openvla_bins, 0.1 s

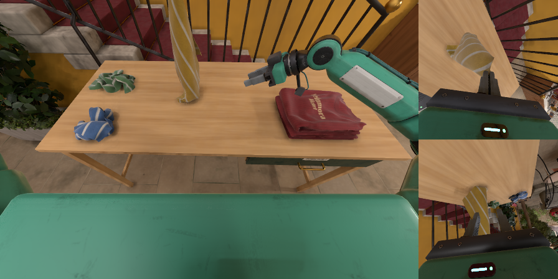R 148 -220 509, -73 4 68, -42 76 -50, 40. L -119 -480 428, 25 5 97, 65 -75 -13, 2. Base. Head 0 57. Camera 1383, 0 -54 -84

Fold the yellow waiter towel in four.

130 127 129 126 133 126 93 126 139 133 127 128 128 5 128 128 128 128 128
